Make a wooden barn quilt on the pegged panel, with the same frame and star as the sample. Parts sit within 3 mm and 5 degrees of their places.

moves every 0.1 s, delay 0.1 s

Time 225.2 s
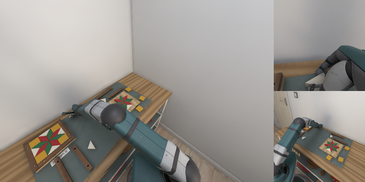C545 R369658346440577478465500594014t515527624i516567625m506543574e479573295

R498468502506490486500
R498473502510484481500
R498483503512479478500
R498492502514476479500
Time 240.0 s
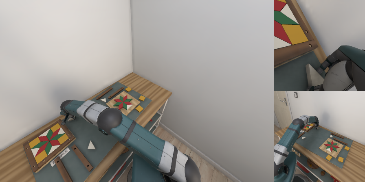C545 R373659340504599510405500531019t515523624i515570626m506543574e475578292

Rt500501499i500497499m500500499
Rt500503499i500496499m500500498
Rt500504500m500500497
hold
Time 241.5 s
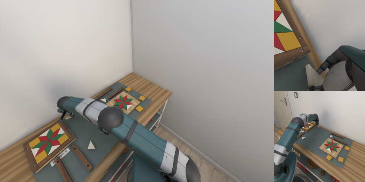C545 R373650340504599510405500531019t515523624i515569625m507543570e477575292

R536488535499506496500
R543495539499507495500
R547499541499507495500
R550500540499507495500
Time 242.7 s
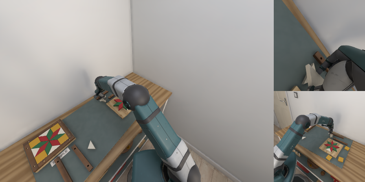C545 R430646380522598500419518556019t515523624i515569625m507543570e500559306

R555502520497507496500
R547506515497506496500
R529507509
R512507504
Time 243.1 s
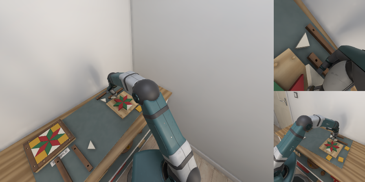C545 R451647388527596493426525562019t515523624i515569625m507543570e508556309

hold
R500502501
hold
R500500500
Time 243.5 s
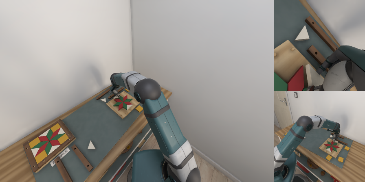C545 R454649389528596493427526563019t515523624i515569625m507543570e509556310

hold
hold
R499502500500502501500
R499504500499503501500
R499507500
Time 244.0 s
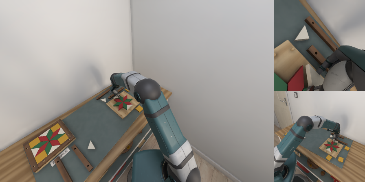C545 R454650389527596492428526564019t515523624i515569625m507543570e509557311

R500509500
R500509499
R501507499
R501504499
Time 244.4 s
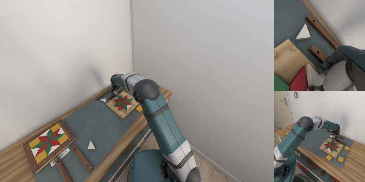C545 R454653389527596491428526565019t515523624i515569625m507543570e509558311

R502502498
hold
hold
hold
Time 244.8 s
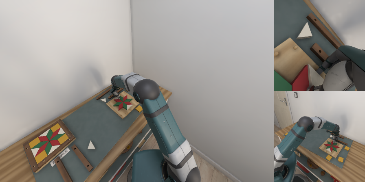C545 R455654388527596491428526565019t515523624i515569625m507543570e509557311

R500500501
hold
R500500501
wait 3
R500499500t500502500i501499500
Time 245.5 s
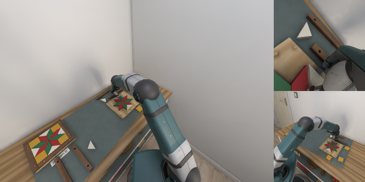C545 R454654389527596491428526565019t515522624i515569625m507543570e509558312

Rt500501500i500499500
Rt500498500i500502500
Rt500496500i499504500
Rt500489500i500512500m500500501
Rt500487500i500515500m500500502
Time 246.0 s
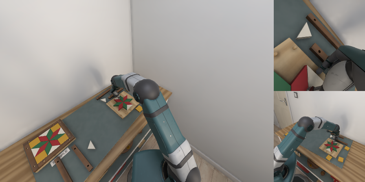C545 R454654389527596491428526565023t515520624i515572625m507543570e509558311

Rm500500503
hold
Rt500498500m500500502
R500500500
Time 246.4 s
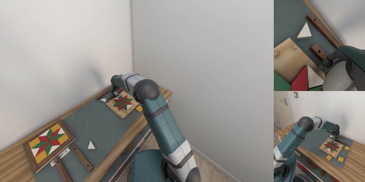C545 R454654389527596491428526565041t515508624i515585625m507543573e509558311

R500495500
R500487500
R505482507502500501500
R512482520506500502500
R520487534509500502500
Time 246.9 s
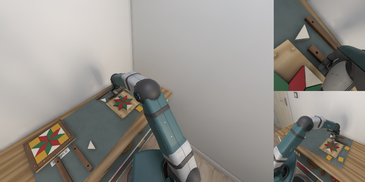C545 R456649391526596493428524565042t515508624i515586625m507543574e511556311

R527493543511500502500
R533499547513500502500
R536502546515501502500
R534508541514501502500
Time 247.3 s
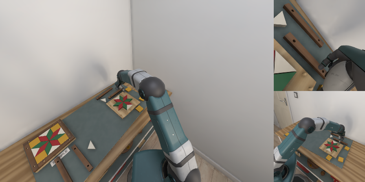C545 R465646406523597507428513568042t515508624i515586625m507543574e515557314

R528517533511501501500
R520522522508500500500
R510520510504500500500
R503512502
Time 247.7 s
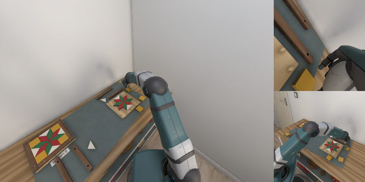C545 R476652421522595521428501570042t515508624i515586625m507543574e519560319

R501505500
hold
hold
hold
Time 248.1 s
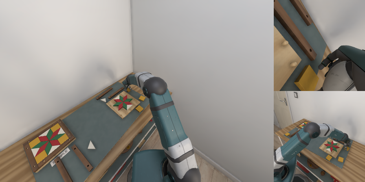C545 R477655421522595523428500570042t515508624i515586625m507543574e518562321

R500504499t500505500i500495500
R500508499
R500510499
R500508500t500504500i500495500
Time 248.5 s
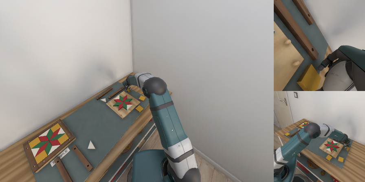C545 R477657421522595523428500570036t515512624i515581625m507543574e518562321

R500505500i500495500
Rt500503500i500495500
Rt500503500i500495500
Rt501500500i500499500
Rt501503500i501496500m500500499
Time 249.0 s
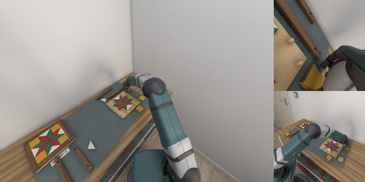C545 R477659421522595523428500570030t515514625i515576626m507543574e518563322

R500500500m500500497
R500500501498504502500t500505499i500495499
R501500501495508505500m500500497
R501500502494512507500t500505499i500496499m500500497
R501500502494513508500
